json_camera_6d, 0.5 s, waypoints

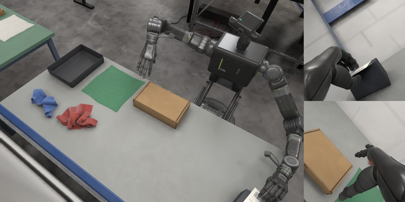R -7 -188 1148, -4 66 75, -25 72 -64, 96, tips 20 -13 123, 22 109 123, 4 154 102, -17 145 97, -38 123 85. L 491 421 905, -67 74 5, 35 26 90, 18, tips 15 -30 124, 21 -62 126, 4 -64 125, -12 -64 122, -27 -66 109. Base. Camera 1883, 3 -59 -80
{"right": {"position": [-0.007, -0.188, 1.148], "rotation": [0.968, 0.213, -0.134, -0.249, 0.723, -0.645], "gripper": 0.096, "thumb": [0.020, -0.013, 0.123], "index": [0.022, 0.109, 0.123], "middle": [0.004, 0.154, 0.102], "ring": [-0.017, 0.145, 0.097], "little": [-0.038, 0.123, 0.085]}, "left": {"position": [0.491, 0.421, 0.905], "rotation": [-0.655, -0.621, 0.430, 0.349, 0.256, 0.901], "gripper": 0.018, "thumb": [0.015, -0.030, 0.124], "index": [0.021, -0.062, 0.126], "middle": [0.004, -0.064, 0.125], "ring": [-0.012, -0.064, 0.122], "little": [-0.027, -0.066, 0.109]}, "base": [0.000, 0.000, 0.000]}

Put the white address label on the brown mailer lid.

{"right": {"position": [-0.007, -0.188, 1.148], "rotation": [0.968, 0.213, -0.135, -0.249, 0.723, -0.645], "gripper": 0.096, "thumb": [0.020, -0.012, 0.123], "index": [0.022, 0.110, 0.122], "middle": [0.004, 0.154, 0.102], "ring": [-0.017, 0.145, 0.097], "little": [-0.038, 0.123, 0.085]}, "left": {"position": [0.491, 0.421, 0.905], "rotation": [-0.655, -0.621, 0.430, 0.349, 0.256, 0.901], "gripper": 0.001, "thumb": [0.015, -0.036, 0.124], "index": [0.021, -0.051, 0.126], "middle": [0.004, -0.054, 0.125], "ring": [-0.012, -0.053, 0.122], "little": [-0.028, -0.055, 0.110]}, "base": [0.000, 0.000, 0.000]}
